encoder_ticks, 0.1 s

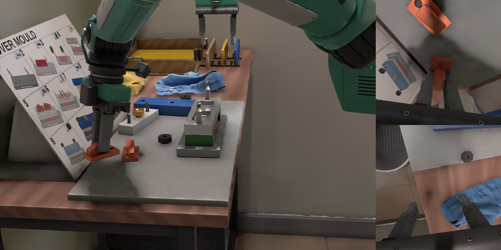R joints 111 39 -100 115 -74 86 -32, 497 -132 1022, 0 0 -100, 96 28 0, 69. L joints -43 124 28 115 93 -66 110, 523 409 923, 9 18 -98, -89 46 0, 17. Torso joints 578. Base. Camera -40 1187 1298, 41 -85 -34, -91 -42 -3
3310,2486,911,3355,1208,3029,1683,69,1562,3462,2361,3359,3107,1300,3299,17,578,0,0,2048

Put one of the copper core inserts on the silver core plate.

3310,2487,911,3355,1208,3029,1683,69,1593,3454,2384,3411,3106,1295,3181,0,578,0,0,2048
